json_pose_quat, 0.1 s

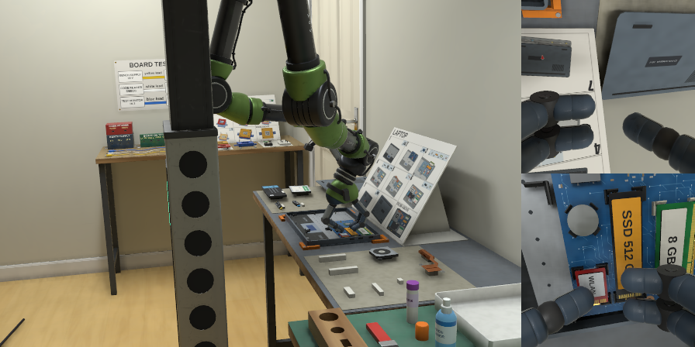R 311 92 825, 14 0 -99, 99 0 14, 18, tips 0 -18 129, 12 17 131, -12 17 131. L 389 390 971, 50 27 -82, -7 96 27, 18, tips 0 19 129, 12 -17 131, -12 -17 130. Base. Camera -182 -1409 1327, 16 97 -20, 98 -17 -4
{"right": {"position": [0.311, 0.092, 0.825], "rotation": [0.048, 0.705, 0.705, 0.051], "gripper": 0.018, "thumb": [0.000, -0.018, 0.129], "index": [0.012, 0.017, 0.131], "middle": [-0.012, 0.017, 0.131]}, "left": {"position": [0.389, 0.390, 0.971], "rotation": [0.264, 0.003, 0.954, 0.141], "gripper": 0.018, "thumb": [0.000, 0.019, 0.129], "index": [0.012, -0.017, 0.131], "middle": [-0.012, -0.017, 0.130]}, "base": [0.000, 0.000, 0.000]}

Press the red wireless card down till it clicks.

{"right": {"position": [0.316, 0.091, 0.824], "rotation": [0.091, 0.701, 0.701, 0.093], "middle": [-0.012, 0.017, 0.130]}, "left": {"position": [0.390, 0.390, 0.971], "thumb": [0.000, 0.019, 0.130], "index": [0.012, -0.018, 0.131]}}
